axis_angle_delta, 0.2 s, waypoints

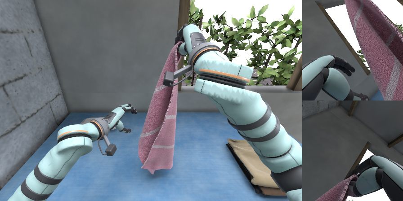R 582 -75 1345, 93 18 -33, 34 -3 94, 0, tips 14 33 104, 18 42 103, 3 39 106. L 586 72 1087, 56 -48 -68, -66 24 -71, 55, tips 13 -6 104, 18 -73 105, 4 -73 105. Base. Head 0 20. Camera 158 0 1394, 89 0 -46, 0 -100 0

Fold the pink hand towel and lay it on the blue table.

right position: 0.0 0.0 0.0; thumb: 0.5 3.8 -2.5; index: -0.2 -2.2 -1.4; middle: 0.2 -1.5 -1.0
left position: 0.0 0.0 0.0; rotation: 0.98 -0.19 -0.01 0.2; gripper: 7.0; thumb: 0.0 0.7 0.0; index: 0.0 -0.8 0.0; middle: 0.0 -0.8 0.0
base: 0.1 0.0 0.0
